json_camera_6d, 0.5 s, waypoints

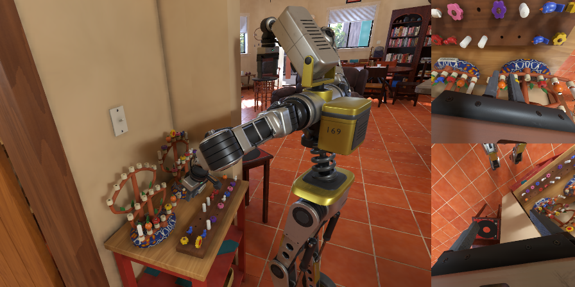R 247 -329 1099, 6 92 38, -72 30 -62, 110. L -103 217 948, -29 76 58, -59 34 -74, 20. Base. Camera 1456, -6 -92 -38
{"right": {"position": [0.247, -0.329, 1.099], "rotation": [0.689, 0.239, -0.684, -0.722, 0.300, -0.623], "gripper": 0.110}, "left": {"position": [-0.103, 0.217, 0.948], "rotation": [0.756, 0.555, -0.348, -0.587, 0.338, -0.736], "gripper": 0.020}, "base": [0.000, 0.000, 0.000]}

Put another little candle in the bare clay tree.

{"right": {"position": [0.247, -0.329, 1.099], "rotation": [0.689, 0.239, -0.684, -0.722, 0.300, -0.623], "gripper": 0.110}, "left": {"position": [-0.053, 0.238, 1.006], "rotation": [0.758, 0.553, -0.346, -0.585, 0.340, -0.736], "gripper": 0.020}, "base": [0.000, 0.000, 0.000]}
